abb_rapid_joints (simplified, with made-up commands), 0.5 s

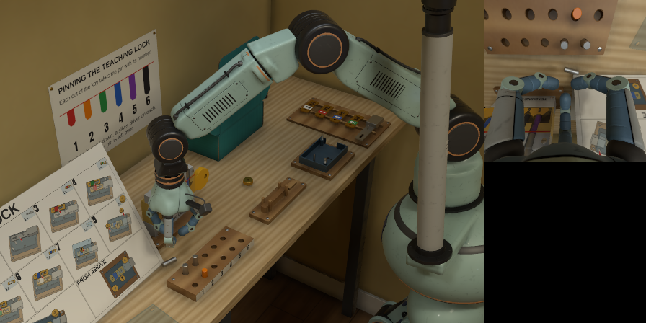R joints -48 43 78 -6 54 -10, 388 447 70, 0 1 -100, 48 88 1, 21, tips 0 -19 133, 16 9 133, -16 9 132. Torso joints 285. Base. Camera -421 1337 1101, 47 -67 -57, -82 -58 0
MoveAbsJ [-47.9,43.1,77.9,-6.1,54.1,-10.0], v10, fine, tool0;
g_MoveTo 20.8;
Set_thumb [0.0,-18.7,132.7];
Set_index [16.0,9.0,132.9];
Set_middle [-15.6,9.3,132.4];
Set_torso [285.0];
Set_base [0.0,0.0,0.0];

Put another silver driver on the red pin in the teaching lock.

MoveAbsJ [-47.7,46.1,78.3,-6.4,50.5,-9.8], v80, fine, tool0;
g_MoveTo 21.2;
Set_thumb [0.0,-19.3,132.6];
Set_index [16.4,9.1,133.1];
Set_middle [-15.8,8.9,132.7];
Set_base [0.0,-0.2,0.0];
